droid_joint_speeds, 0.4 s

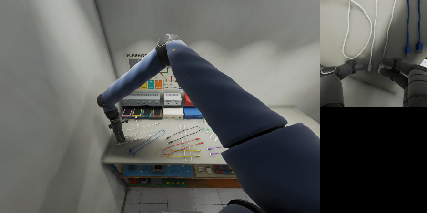R joints 104 -8 -126 92 -52 17 -7, 659 210 42, -7 -2 -100, -96 -28 7, 32, tips 0 -28 158, 15 27 160, -15 26 160. Torso joints 752. Base. Camera 142 -14 757, 75 -12 -65, -15 -99 0

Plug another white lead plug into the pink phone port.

[-0.03, -0.02, 0.00, -0.04, 0.00, 0.00, 0.01, 0.85, 0.000, 0.008, 0.000, 0.000, -0.010, 0.000, 0.000, -0.010, 0.000, 0.000, 0.000, 0.000, 0.000]
